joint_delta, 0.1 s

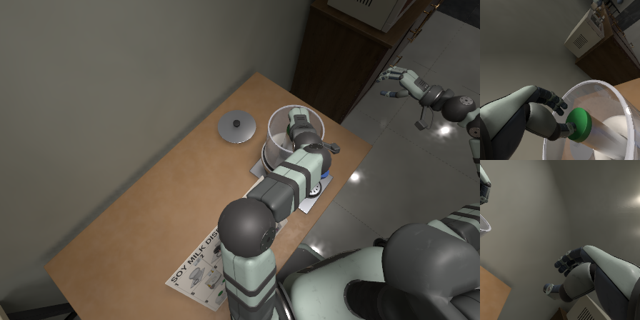R joints 151 97 56 106 35 -13 -87, 519 -396 408, 64 33 -70, 66 23 71, 32, tips 12 16 104, 18 62 105, 4 61 105, -10 62 102. L joints 148 -3 58 100 40 4 -2, 513 -109 365, 29 -12 -95, -88 36 -31, 24, tips 13 -18 105, 20 -57 106, 5 -53 106, -8 -34 55. Torso joints 695. Base. Camera 183 192 1030, 39 -12 -91, -36 -93 -3

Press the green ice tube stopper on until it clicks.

R500500500500500500500501t500499500i500500500m500500500r500500500 L500500499503498504497490t500495500i500506500m500506500r500500500 B500500500
